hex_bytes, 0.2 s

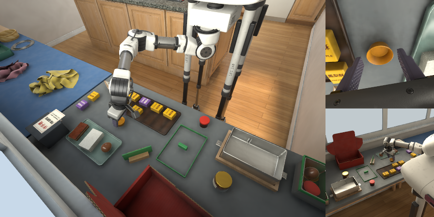R -238 579 450, -28 95 11, -39 0 -92, 62. Base. Camera 1470, -5 75 65, 100 7 0

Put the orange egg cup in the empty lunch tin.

81B80987B80080080070C800800800
